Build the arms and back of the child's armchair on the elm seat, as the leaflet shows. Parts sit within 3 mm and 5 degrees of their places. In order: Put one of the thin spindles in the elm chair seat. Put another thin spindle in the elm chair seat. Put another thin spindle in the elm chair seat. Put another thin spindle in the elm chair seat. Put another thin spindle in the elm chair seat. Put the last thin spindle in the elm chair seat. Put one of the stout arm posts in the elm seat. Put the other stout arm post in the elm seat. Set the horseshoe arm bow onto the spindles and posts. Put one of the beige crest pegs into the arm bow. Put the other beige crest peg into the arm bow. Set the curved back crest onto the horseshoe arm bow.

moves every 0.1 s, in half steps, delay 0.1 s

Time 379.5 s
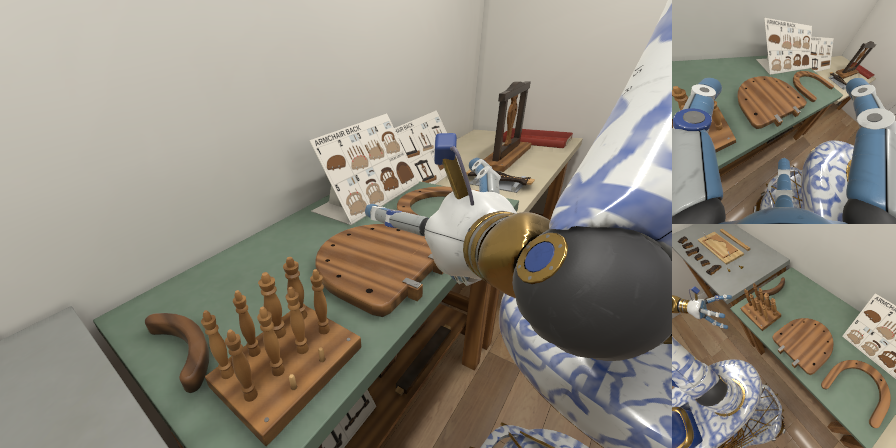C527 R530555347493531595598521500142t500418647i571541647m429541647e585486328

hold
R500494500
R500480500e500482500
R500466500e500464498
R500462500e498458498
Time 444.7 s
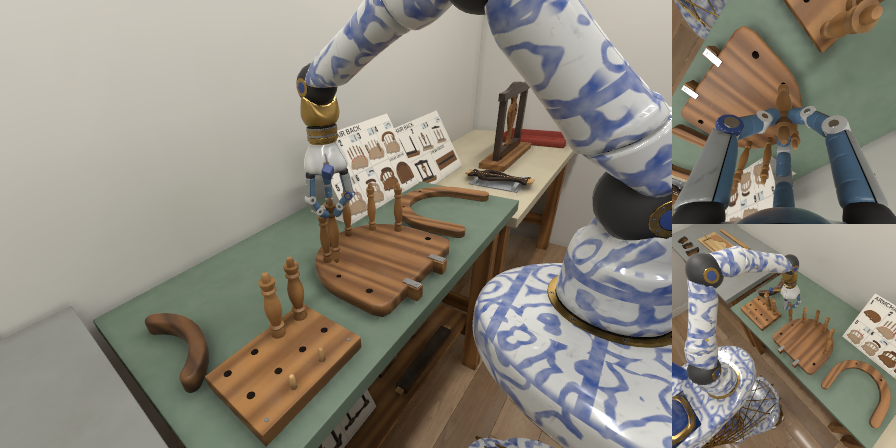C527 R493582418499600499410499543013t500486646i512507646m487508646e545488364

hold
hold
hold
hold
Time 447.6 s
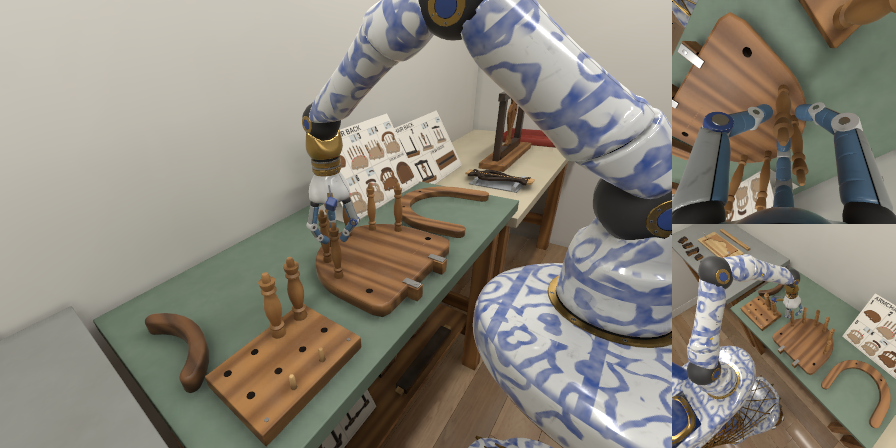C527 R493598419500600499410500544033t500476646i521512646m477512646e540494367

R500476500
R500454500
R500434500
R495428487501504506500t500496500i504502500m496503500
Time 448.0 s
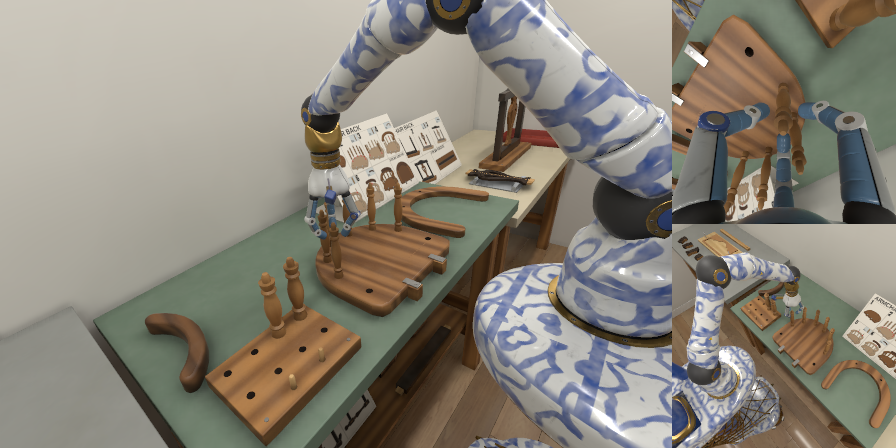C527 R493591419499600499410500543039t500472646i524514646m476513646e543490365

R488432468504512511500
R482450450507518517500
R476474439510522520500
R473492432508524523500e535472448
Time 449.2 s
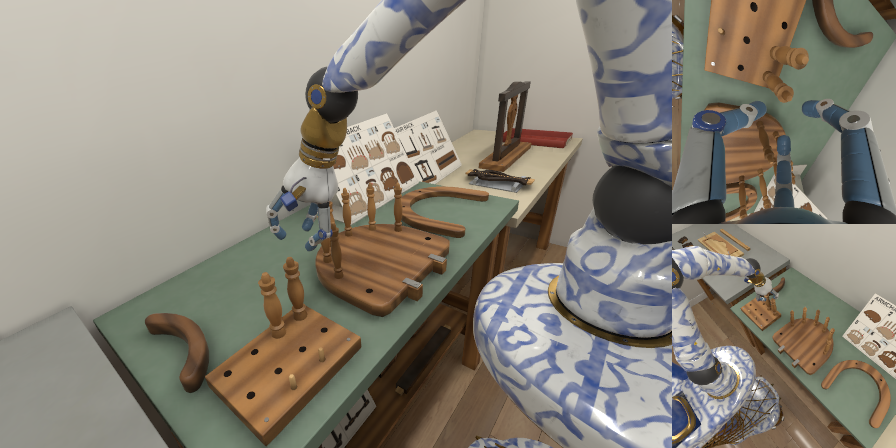C527 R479578386466593512440469574048t500468646i528516646m472516646e561477345

hold
R500500500
R496504503497500494500
R487512505495500485500
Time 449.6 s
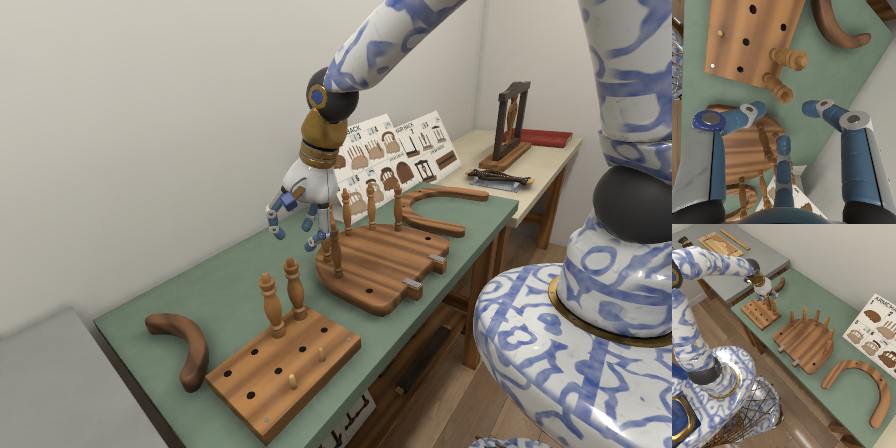C527 R479578386468594511440471574048t500468646i528516646m472516646e560477345

R477520508492500477500
R474524511488500470500
R472532512488500468500
R471544510490500469500
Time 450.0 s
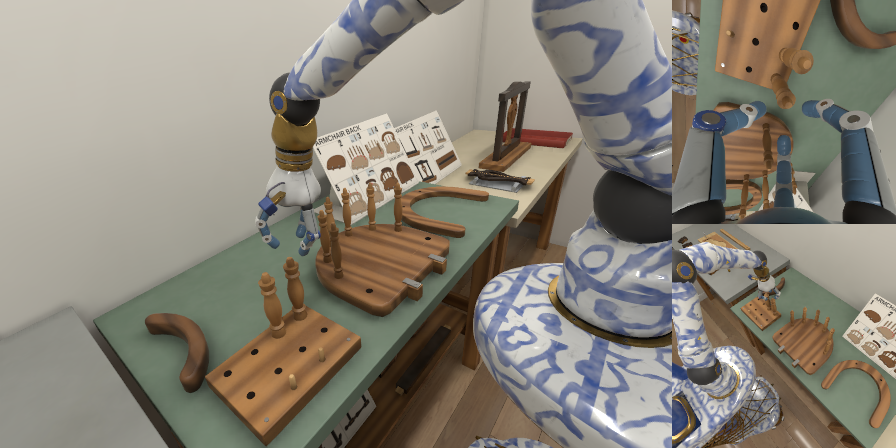C527 R474583387486599505436487575048t500468646i528516646m472516646e548483346

R479554506492498477500
R491558504496498489500
R500550502500500498500t500505500i495498500m504498500
R502538500t500510500i491495500m509495500
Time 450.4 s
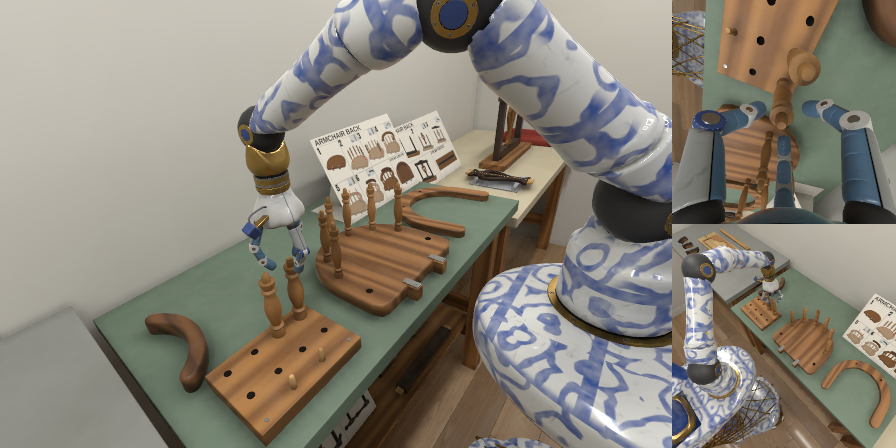C527 R471595389501600500434500575048t500469646i528516646m472516646e534496350

R502522500t500511500i490494500m509495500
R500508500t500511500i490494500m509494500
R500500500t500504500i491495500m509494500
Rt500504500i496497500m504498500
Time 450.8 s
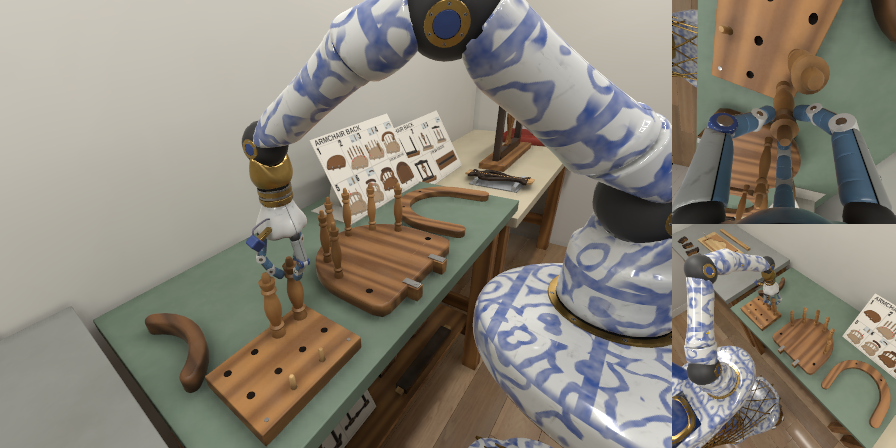C527 R471599388500600500434500575024t500481647i517510647m482510646e532498350

Rt500503499i496498498m503499499
Rt500506497i493497496m506498496
Rm506497496
hold
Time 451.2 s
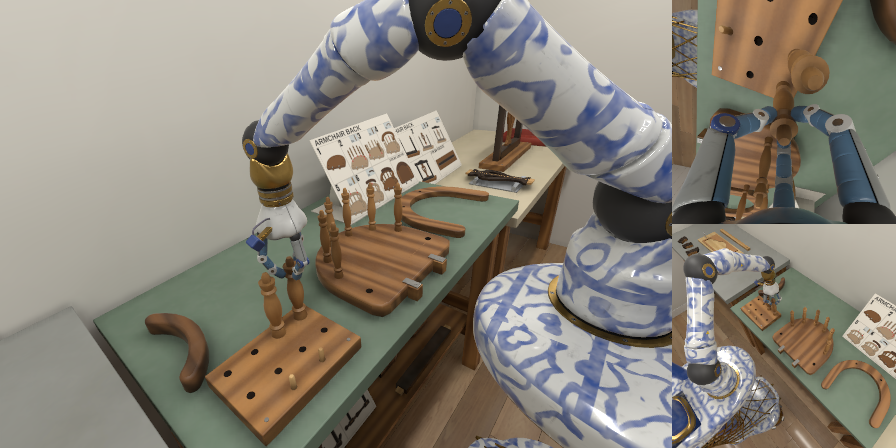C527 R471599388500600500434500575021t500482646i515509647m483510646e532498350

Rt500505498i493496496m507496497
R500492500t500506498i492495496m508495497e500500492
R500478500t500507497i491494495m509494495
R500460498
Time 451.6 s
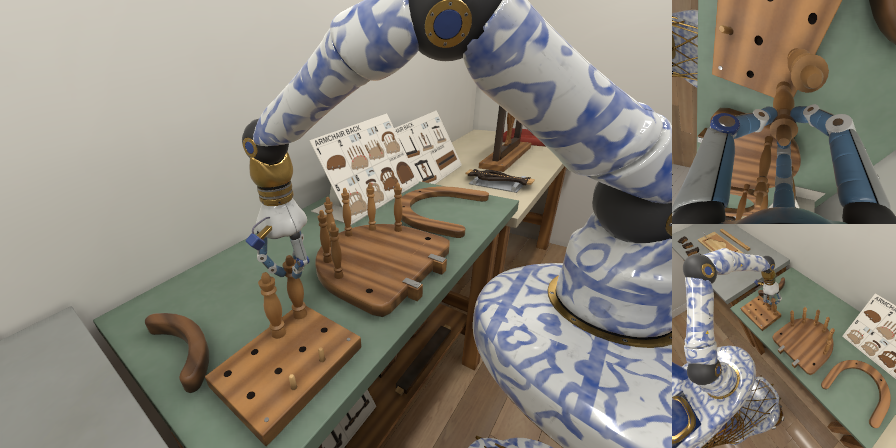C527 R471598388500600500434500575020t500483646i515509646m483509646e532498350

R500444500t500509496i489494494m511494494
R512434508t500510495i488493493m511493494
R533430522t500511495i487493493m512493494
R555444540t500511495i486492492m513492493
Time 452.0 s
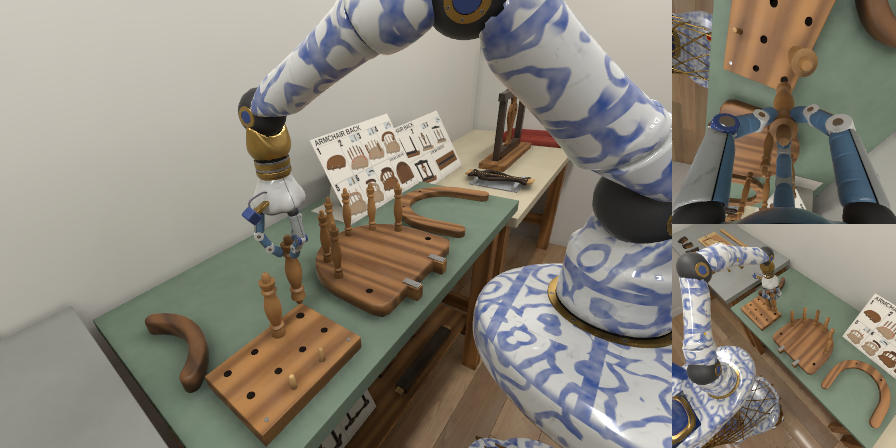C527 R474583391500600501434499575019t500483646i515508646m484509646e539491350

R576474555t500512494i485491491m514491492
R585494561t500513494i484491491m515490491
R587498563
R587500563498502500500
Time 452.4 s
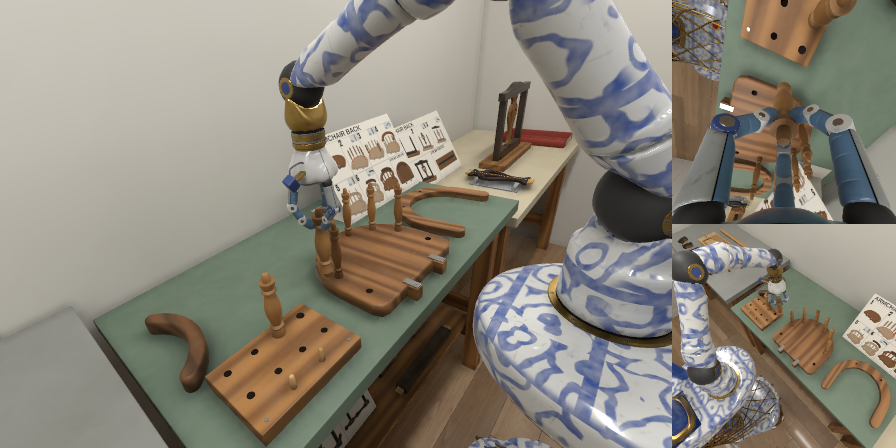C527 R490579402499600500434499575019t500483646i515508646m484509645e546485353

R588500565e528484521
R588498565
R586498565
R586500565
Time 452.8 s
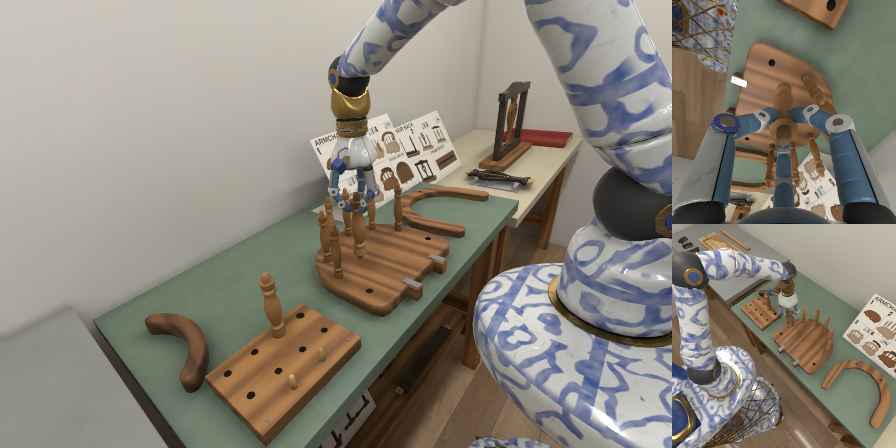C527 R511579419499600499435500576019t500483646i515508646m484509645e555481360

R586500565
R586500565
R586498565
R586498565
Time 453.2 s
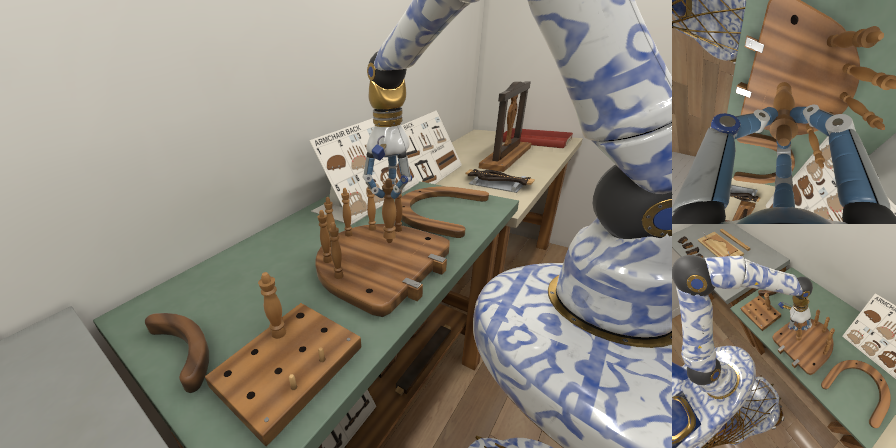C527 R528580432499600499435500576019t500483646i515508646m484509645e559480366

R586500565
R582504564
R577510561500502500500e502516542
R562514549
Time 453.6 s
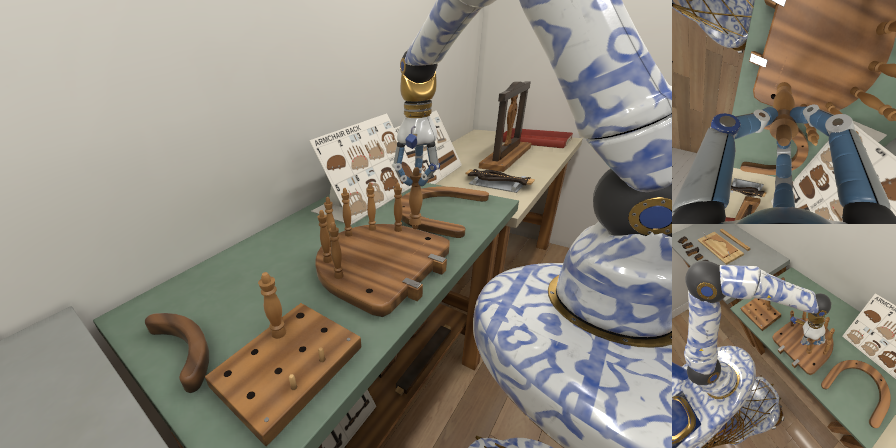C527 R546580447499600499435500576018t500483646i515508646m484509645e562481374

R543514532
R524510518
R509504506
hold
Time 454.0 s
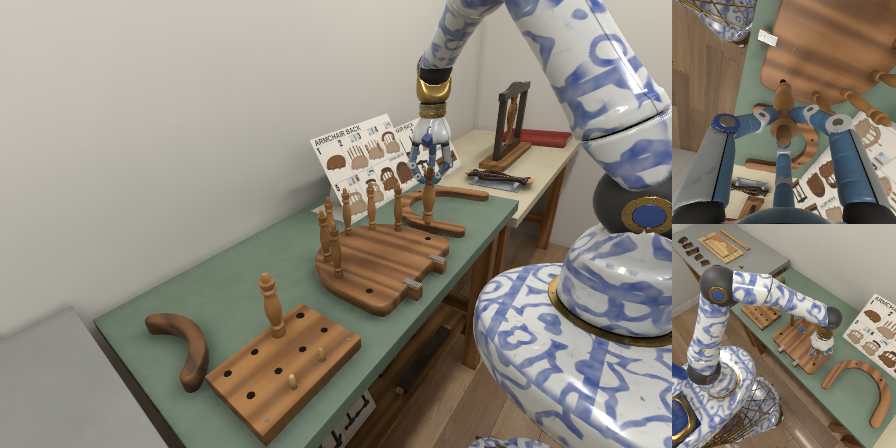C527 R555583453499600499435500576018t500483646i515508646m484509645e562484381

hold
hold
R500514500
R500528500
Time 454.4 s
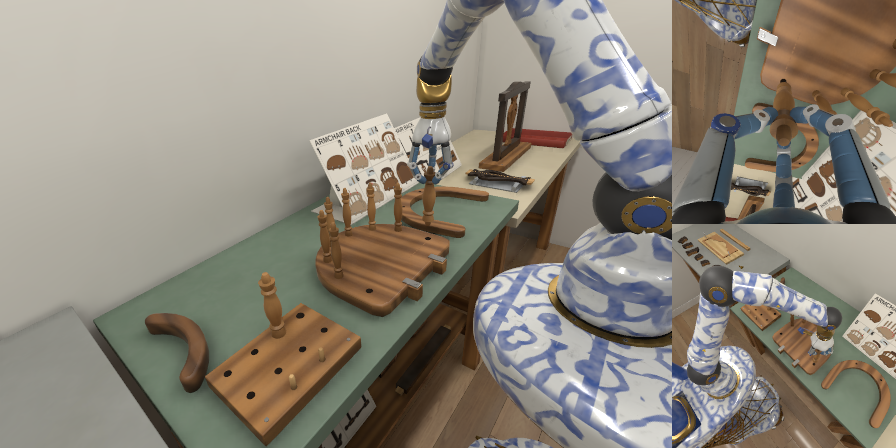C527 R555584453499600499435500576018t500483646i515508646m484509645e562485382

R502536500
R502536500i484490491m516489491
R500530500502500498500
R500524500
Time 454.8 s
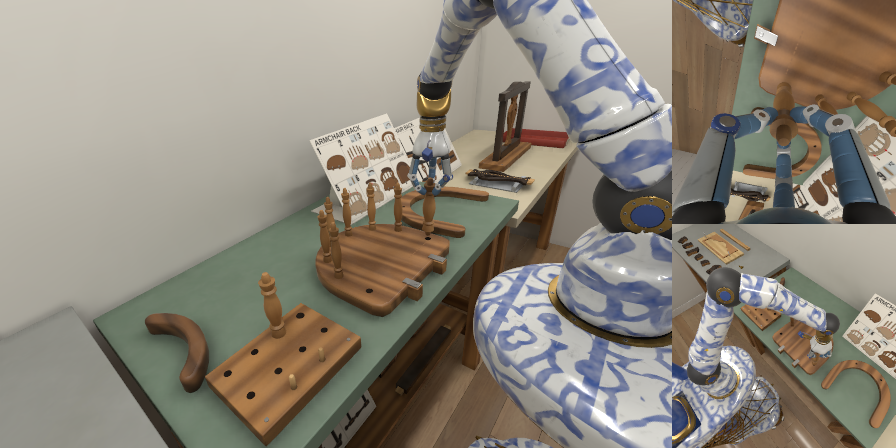C527 R555592454500600499436500576018t500483646i515508646m484509645e560487384

R500520498500500500500
R502520500
R500518500
R498516500t500514493
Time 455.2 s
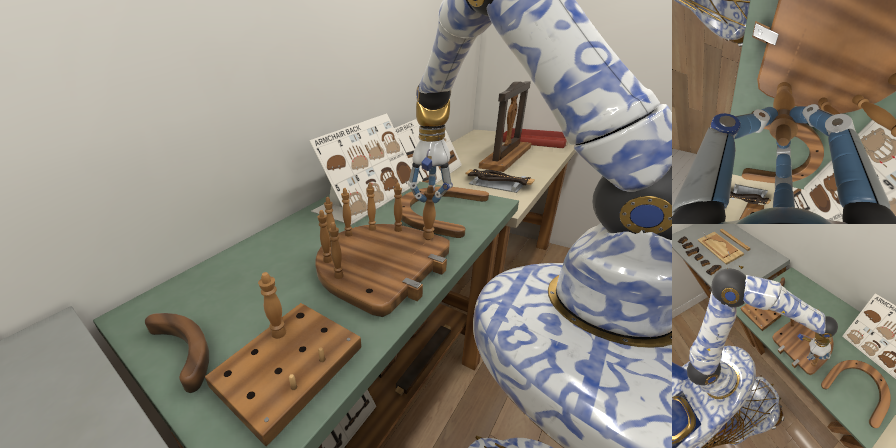C527 R555597453500600499436501576018t500483646i515508646m484509645e559489386

R500510500
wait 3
Rt500507497i492495496m508494496
Rt500499500i499500500m501500500
Ri501500500m499500500
Rt500499500i501501500m499501500
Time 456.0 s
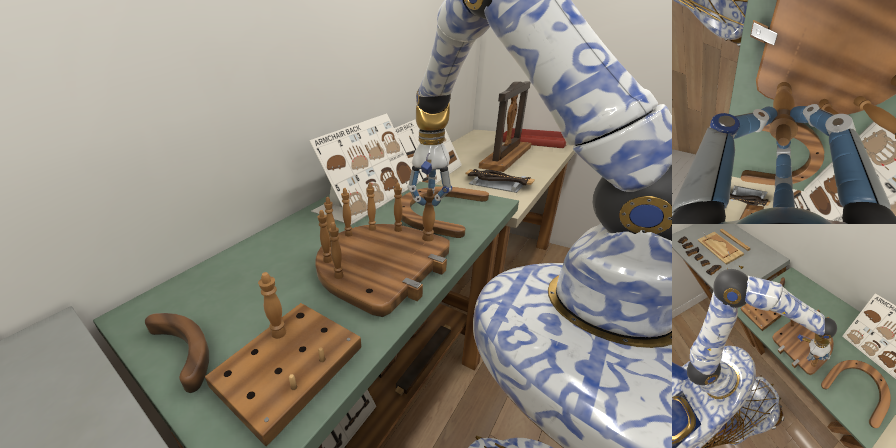C527 R555598453500600500436500576022t500481646i516509646m483509646e559489387

Rt500498500i502501500m498501500
Rt500497500i502501500m498501500
Rt500490500i509505500m492505500
Ri510506500m490506500
Ri507505500m494504500
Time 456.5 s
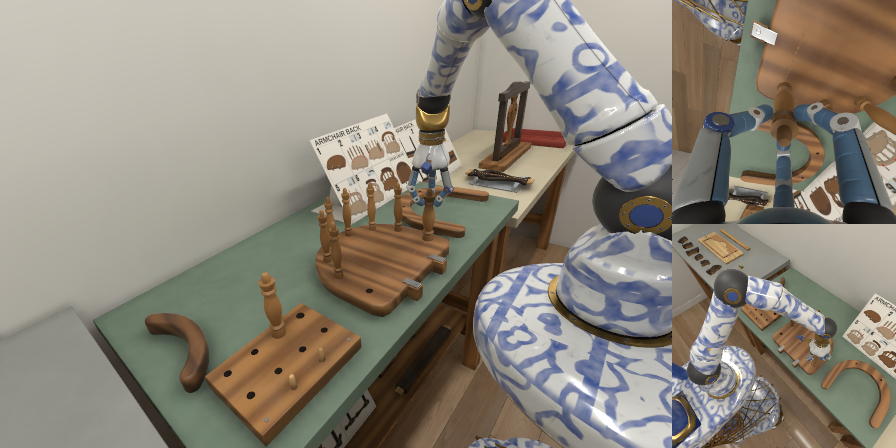C527 R555598453500600499436500576038t500473646i523513646m476513646e558489387

Ri503502501m499501501
R500490500t500497501i502502501m499501501
R500474500
R500452500
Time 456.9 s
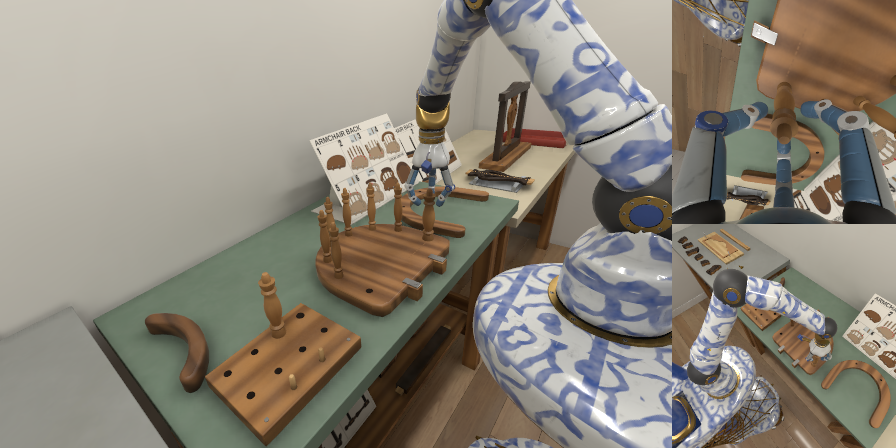C527 R555597453500600499436500576045t500470647i526516647m474515647e559489386

R498432498t500499500i501500500
R486426489507498503500
R464434470516498507500
R444454452521498512500
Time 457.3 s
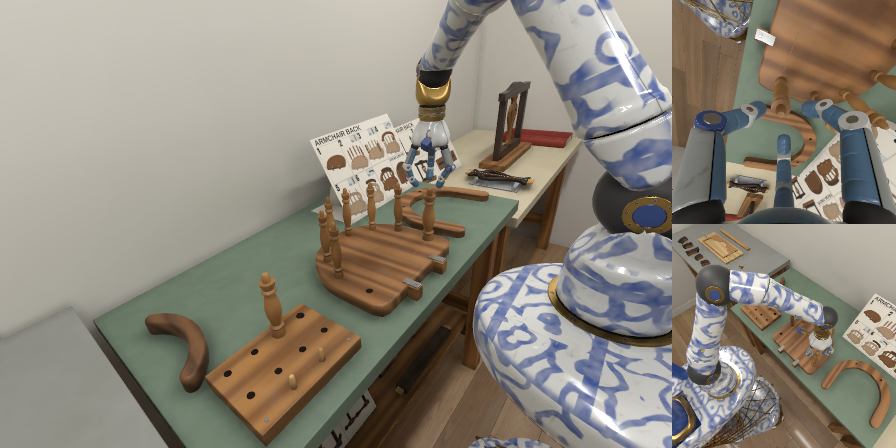C527 R551580450497600506435493576047t500468647i527516647m473516647e565480375

R430480442525498515500
R420496436526498517500
R420500432519498517500
R420500434511496514500
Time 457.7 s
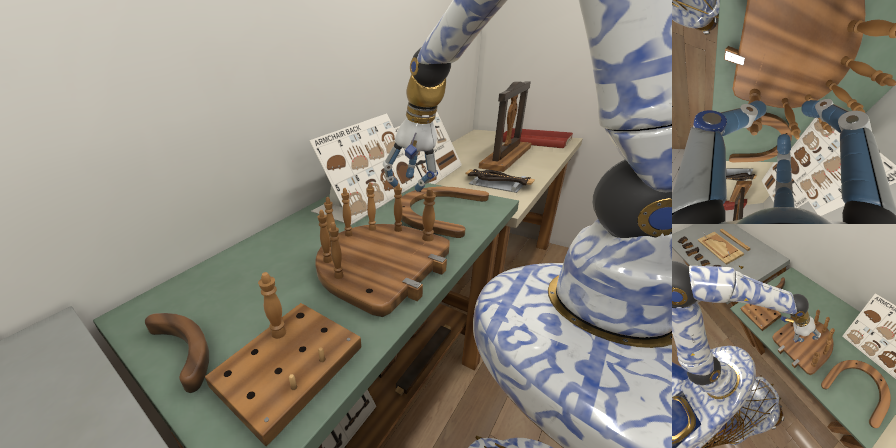C527 R534578437484596523436472572047t500468647i528516647m473516647e574473360

R420500434502496510500e501496471
R420500434495496507500
R422500434496494509500
R422498432496494511500
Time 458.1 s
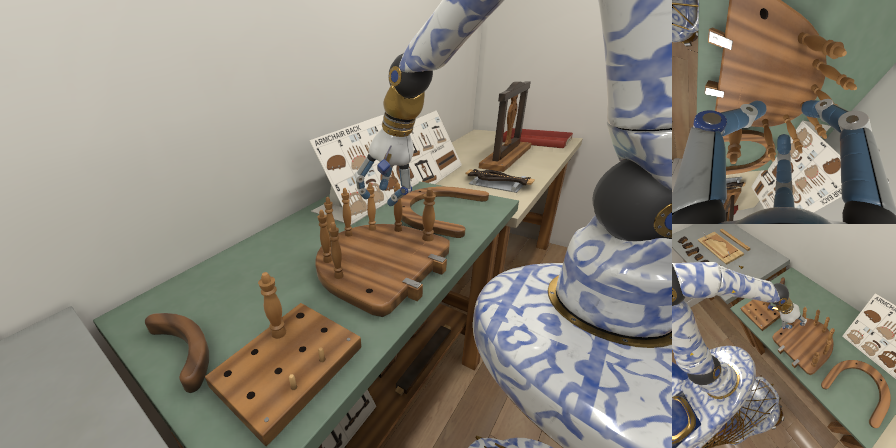C527 R518578423478595523436468570047t500468647i528516647m473516647e573473356

R422498432496496509500
R424500431495496507500
R424500431495494507500
R424498431493494505500
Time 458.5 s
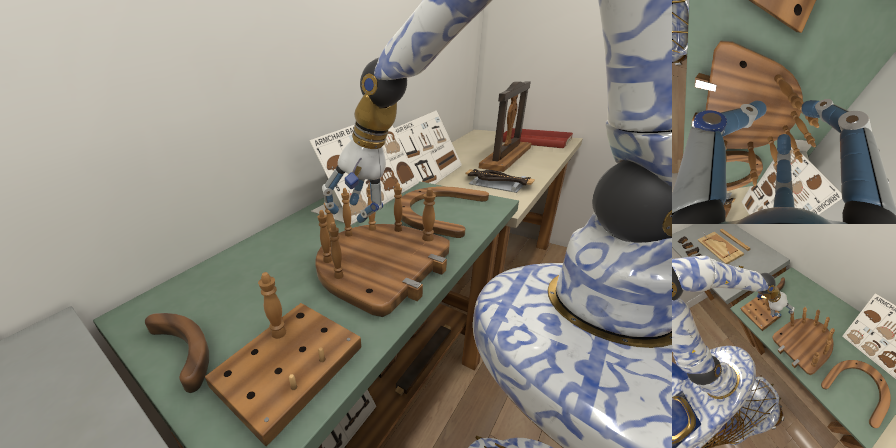C527 R499578406471594519435466568047t500468647i528516647m473516647e570473352

R425500429493494505500
R425500429493496505500
R425498429493496505500
R428500430493496505500e467514476
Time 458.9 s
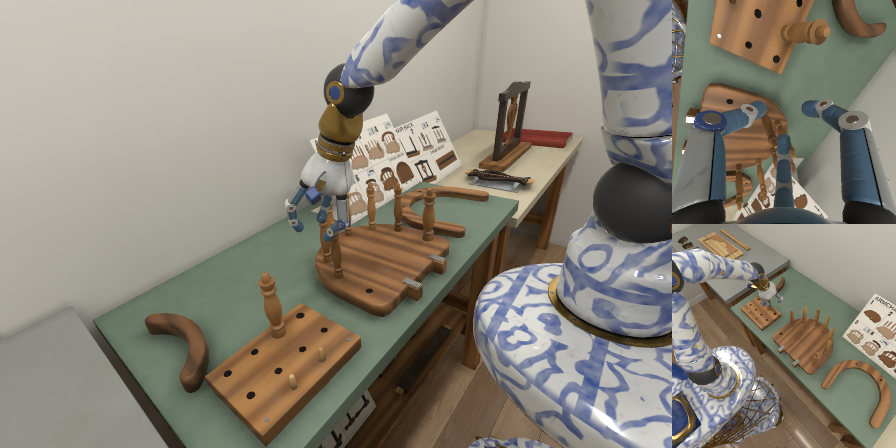C527 R482578389468594513434468568047t500468647i528516647m473516647e563476348

R432500434495496505500
R445498445497496505500
R464498462497496505500
R480500479
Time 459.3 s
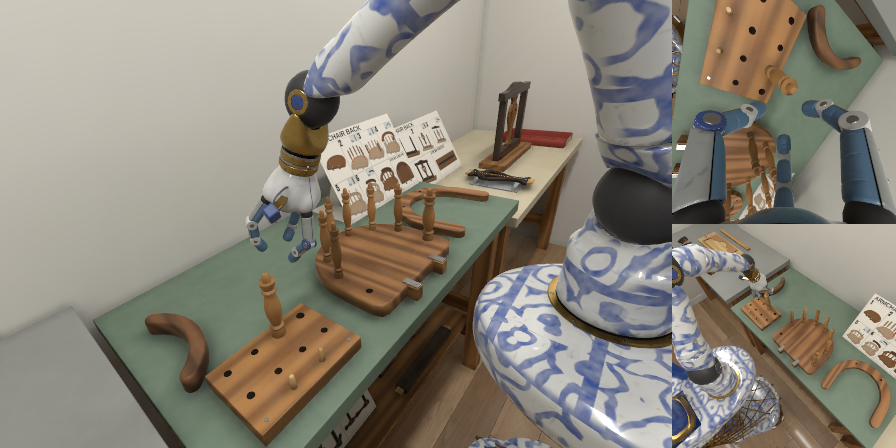C527 R471578377466593509433469567047t500468647i528516647m473516647e558478344

hold
hold
hold
R492506502496500491500
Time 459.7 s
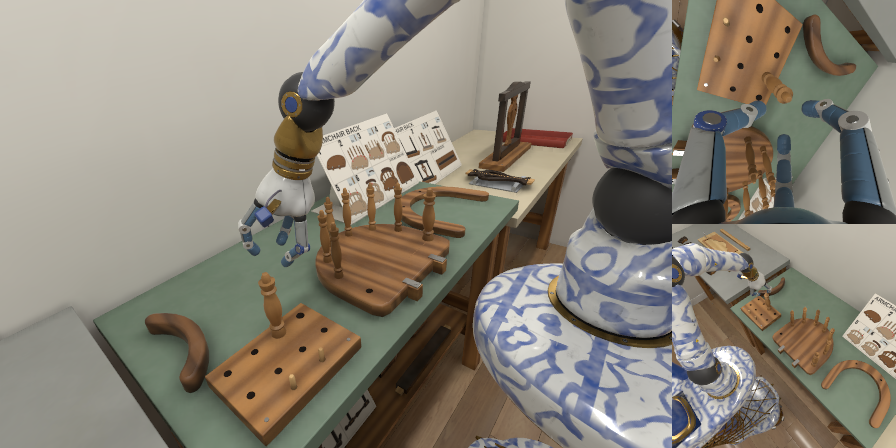C527 R469578376465593509433468567047t500468647i528516647m473516647e557479343

R482514503494500479500
R473522507492500471500
R471528510492500467500
R471538510491500465500
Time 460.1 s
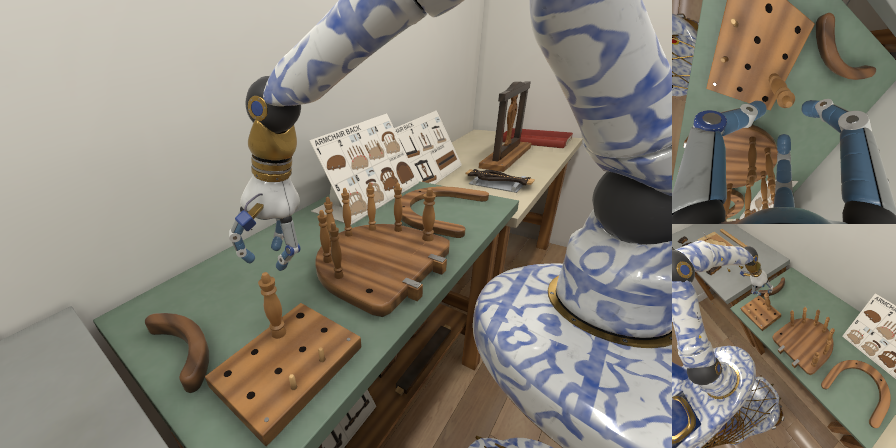C527 R465581376482598504429484568047t500468647i528516647m473516647e547484344

R473548507492500469500
R484556503495500483500
R496558503t500503500i497498500m503498500
R502546502t500509500i492496500m507496500
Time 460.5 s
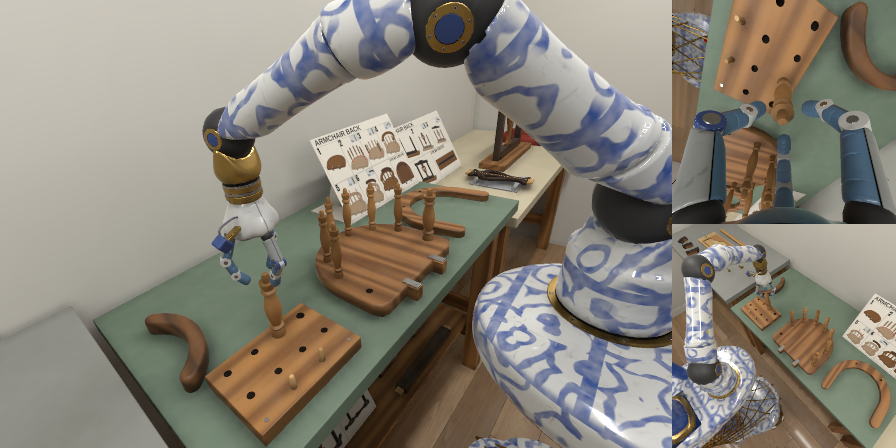C527 R461594377500600500427500569046t500469647i527516647m473515647e530500347

R500530500t500512500i489494500m511494500
R500514500t500513500i489494500m511494500
Rt500502499i497498499m503498499
Rt500504497i493496496m506496496
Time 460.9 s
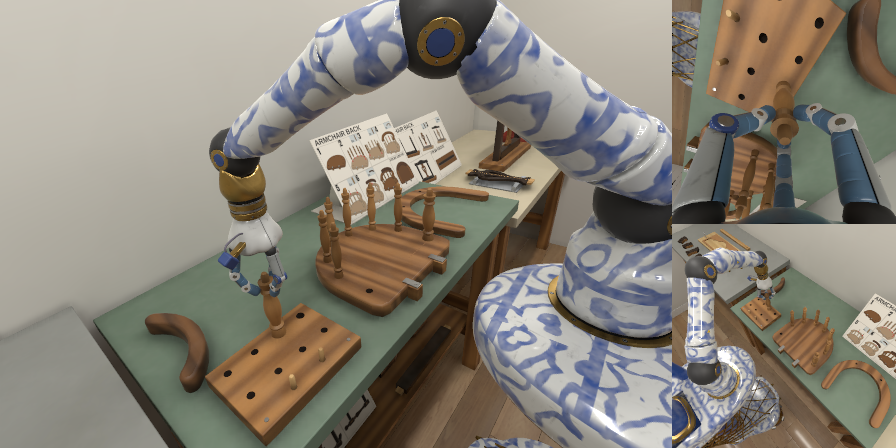C527 R461599377500600500427500569024t500481647i517510647m483510647e529501347

Rt500504497
R500500500t500507498i493496497m507496497
Rt500507498i492496497m507496497
Rt500507498i491495497m509495497
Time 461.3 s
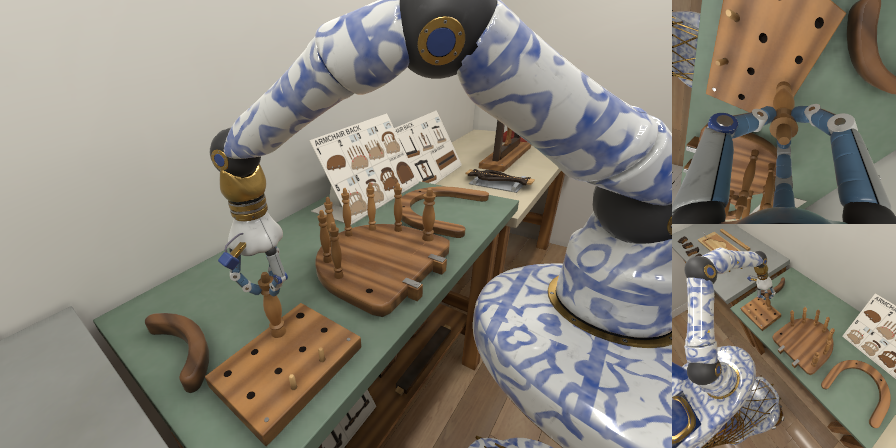C527 R461599377500600500427500569021t500482646i516509646m484509646e529501347

Rt500507497i490494495m510494496
R500496500t500508497i489493495m511493495
R500486500t500509496i488493494m511493494
R500472500t500510495i487493493m512493493
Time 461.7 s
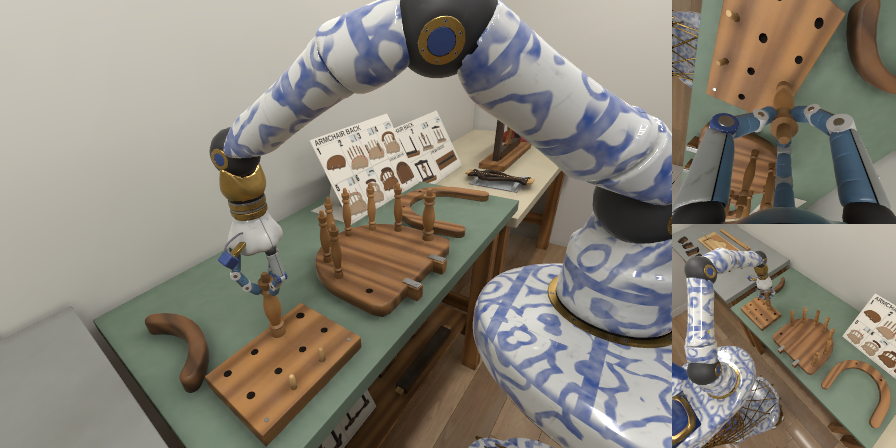C527 R461598377500600500427500569020t500482646i516509646m485509646e529501347

R500454500t500511495i486493493m513492493
R504440501t500512495i485492492m514491493
R520432508t500512494i484491491m515491492
R540432519t500513494i483491490m516490491
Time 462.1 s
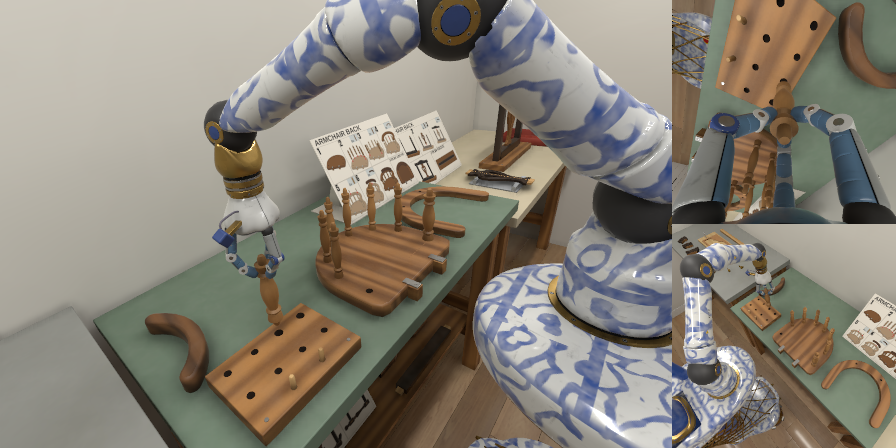C527 R463585378499600500427499569019t500483646i516509646m485509646e534495347

R566456534500502498500e545456501
R586482545e550456505
R595496547e553458512
R595500547e554464514
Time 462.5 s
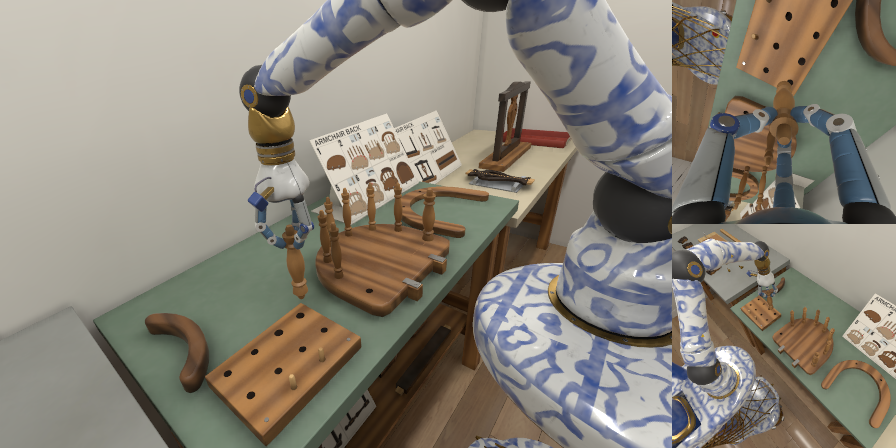C527 R480579387499600500428500569019t500483646i515508646m485509646e546485349

R595500547500500500500e552468514
R595500549
R588506544
R577514540500502498500
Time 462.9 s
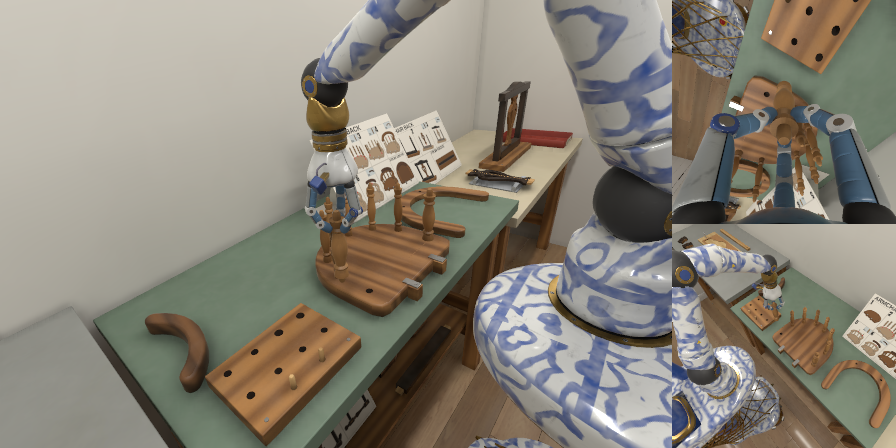C527 R501580398498600500428499569019t500483646i515508646m485509646e557479353

R557516530
R536512518500500498500
R518506507t500514493i482491490m516489490
hold
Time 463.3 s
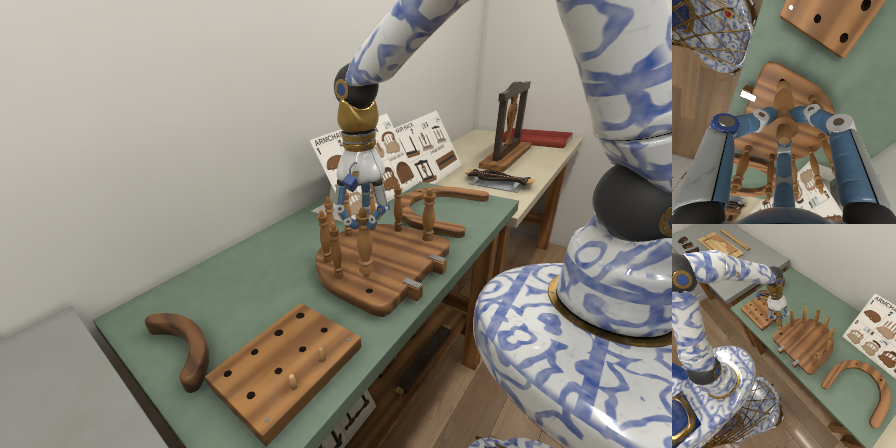C527 R509583403499600499428500569019t500483646i515509646m485509646e560478355

hold
hold
R500514502
R500528502
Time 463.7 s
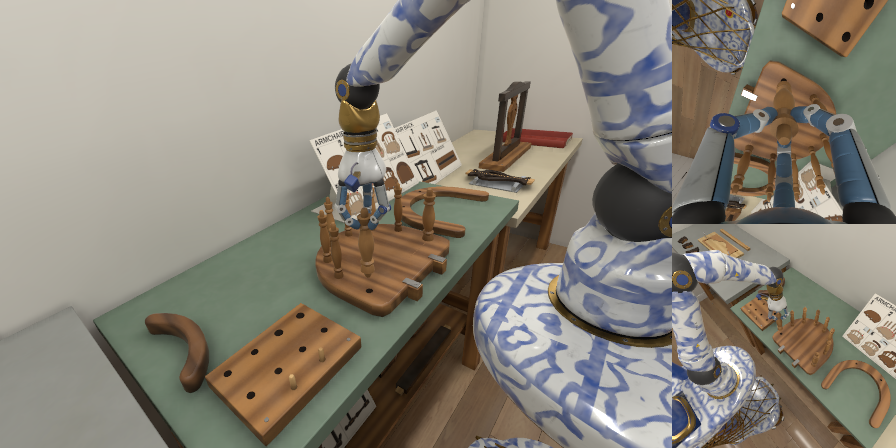C527 R510583403499600500428500569019t500483646i515509646m485509646e560478355

R500536502
R500536502
R500530500
R502524500
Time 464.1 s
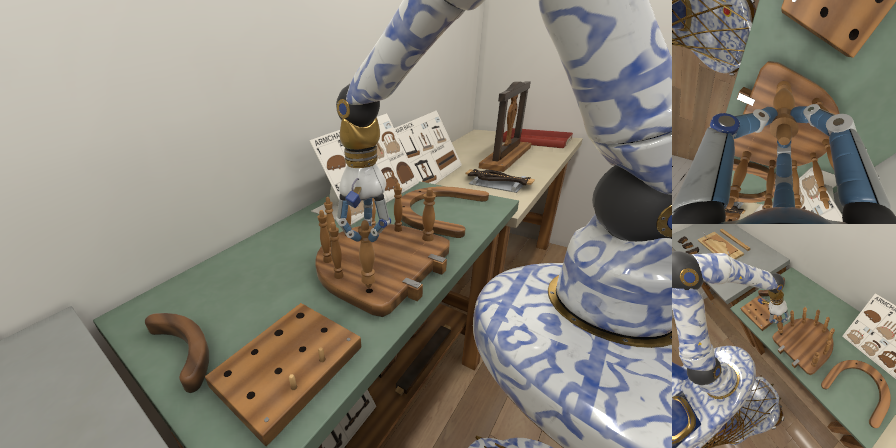C527 R510592403500600499428500570019t500483646i515509646m485509646e555480357

R500520500
R500520500
R500520500
R500516500
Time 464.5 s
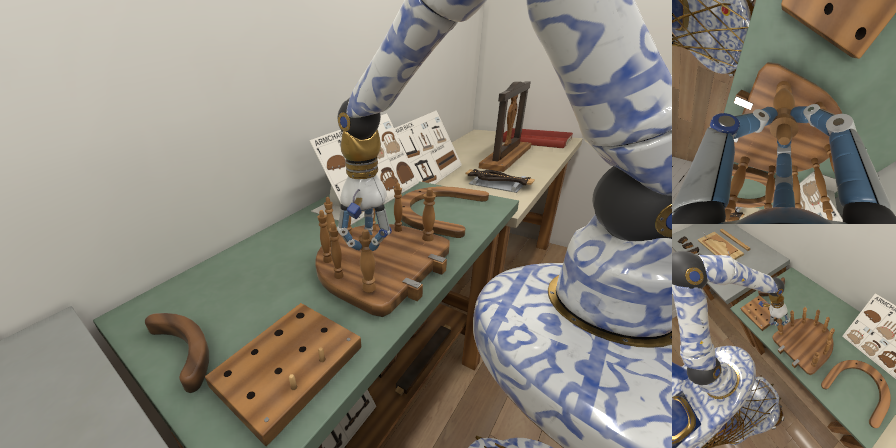C527 R510597403499600499428500569019t500483646i515509646m485509646e552482358

R500510500
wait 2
Rt500507497i491496496m508494496
Rt500501500i499500500m501500500
Rt500499500i501500500m499500500
Rt500498500i501501500m499501500
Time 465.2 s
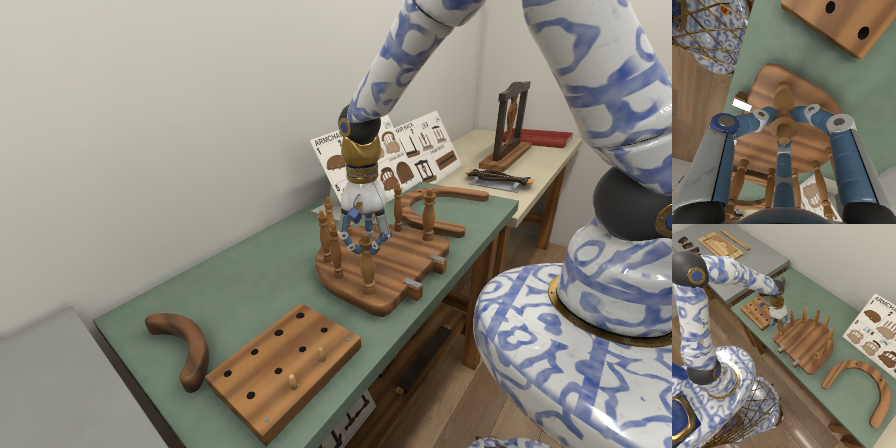C527 R510598403499600499428500570021t500482646i516509646m484510646e552482358

Ri501501500m498501500
Rt500498500i502501500m498501500
Rt500491500i508505500m492505500
Rt500489500i509505500m492504500
Rt500492500i506504500
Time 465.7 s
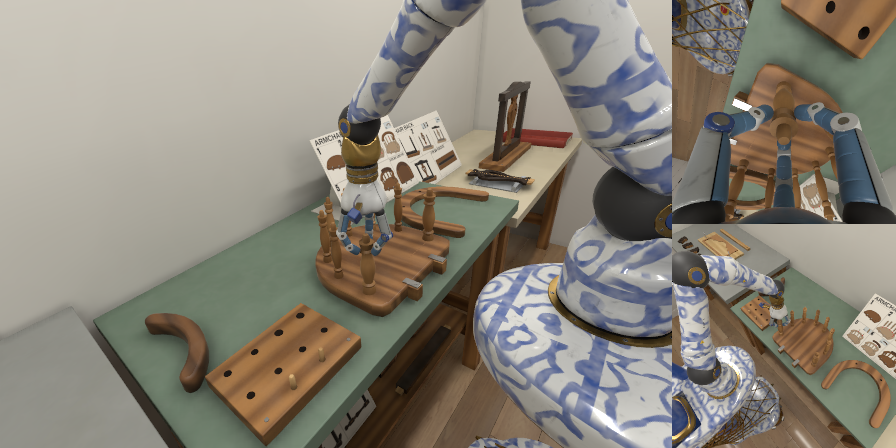C527 R510598403499600499428500570037t500473646i523513646m478513646e552482358

Rt500498500i502501500
R500492500t500498500i503502500m497502500
R500478500
R500460500
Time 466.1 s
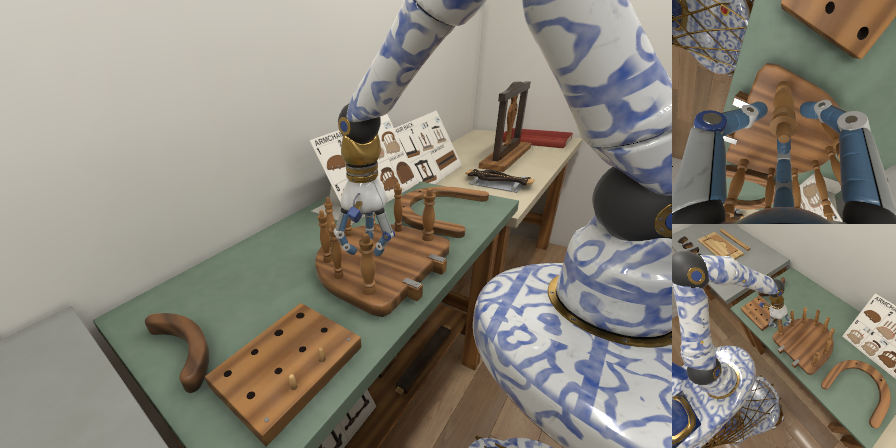C527 R510596403499600499428500569046t500469646i527516646m474515646e553481357

R500442502
R506432511504500501500
R517430525509500504500
R529446545514500511500
